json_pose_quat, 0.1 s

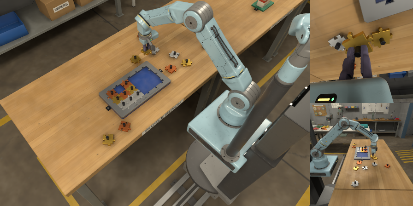R 645 79 87, 0 -1 -100, 8 100 -1, 13. Base. Camera -117 735 1060, 39 -38 -84, -68 -73 1
{"arm": {"position": [0.645, 0.079, 0.087], "rotation": [0.001, -0.042, -0.999, 0.003], "gripper": 0.013}, "base": [0.000, 0.000, 0.000]}

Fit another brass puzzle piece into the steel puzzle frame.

{"arm": {"position": [0.632, 0.129, 0.088], "rotation": [0.001, -0.059, -0.998, 0.003], "gripper": 0.000}}
